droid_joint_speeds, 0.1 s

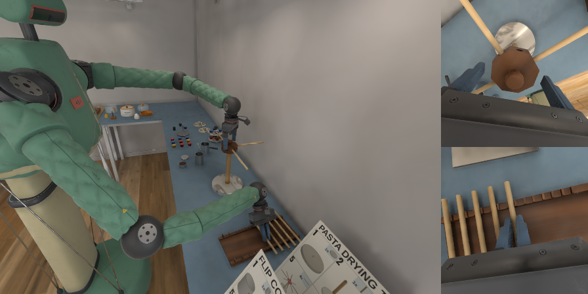R joints 43 33 -53 71 21 -93 -71, 886 -422 25, 9 -53 -84, -99 -17 0, 9. L joints 83 24 -91 91 83 -86 28, 818 -17 299, 0 0 -100, -63 -78 0, 106. Torso joints 870. Base. Camera 533 -930 789, 22 85 -48, 97 -23 3

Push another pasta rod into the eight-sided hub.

[0.05, 0.05, 0.03, 0.15, 0.04, -0.15, -0.02, 1.00, 0.00, 0.00, 0.00, 0.00, 0.00, 0.00, 0.00, 0.03, 0.001, 0.000, 0.000, 0.00]
